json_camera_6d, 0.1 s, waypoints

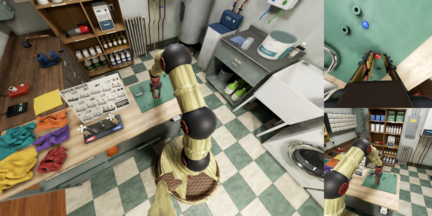R -50 -116 1019, 0 51 86, 95 26 -16, 32. Base. Camera 860, 0 -50 -87
{"arm": {"position": [-0.050, -0.116, 1.019], "rotation": [0.304, -0.821, 0.484, 0.953, 0.261, -0.156], "gripper": 0.032}, "base": [0.000, 0.000, 0.000]}

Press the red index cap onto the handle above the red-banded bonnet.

{"arm": {"position": [-0.051, -0.114, 1.023], "rotation": [0.310, -0.818, 0.485, 0.951, 0.271, -0.151], "gripper": 0.032}, "base": [0.000, 0.000, -0.001]}
